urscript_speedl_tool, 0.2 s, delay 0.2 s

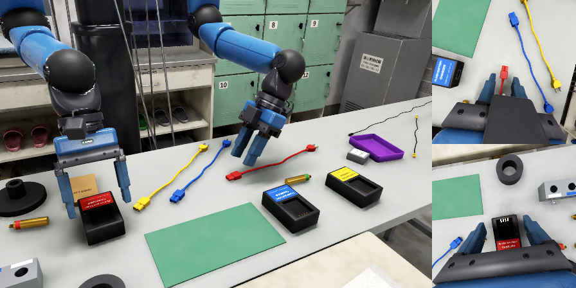R -189 353 428, 20 91 -35, -87 0 -49, 80. L 77 370 627, -39 88 -26, -56 0 83, 36. Base. Camera 1225, 2 48 88, 100 -3 0

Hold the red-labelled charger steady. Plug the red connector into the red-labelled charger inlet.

speedl(in_tool([-0.008, 0.001, 0.015, 0.00, 0.00, 0.00]), a=5) # right
rq_move(38) # right
speedl(in_tool([-0.007, 0.002, 0.016, 0.00, 0.00, 0.00]), a=5) # left
rq_move(157) # left
set_base([0.000, 0.000, 0.00])
